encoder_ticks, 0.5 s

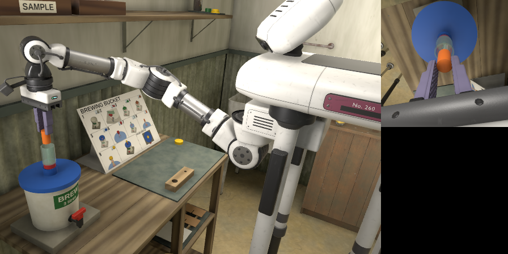R joints -2 115 -87 60 -69 105 -27, 740 343 347, 0 0 -100, 100 4 0, 22. Torso joints 630. Base. Camera -4 817 722, 45 -80 -39, -85 -51 8
2028,3356,1064,2725,1258,3244,1737,22,630,0,0,2048

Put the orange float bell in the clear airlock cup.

2046,3336,1059,2769,1251,3215,1754,0,630,0,0,2048
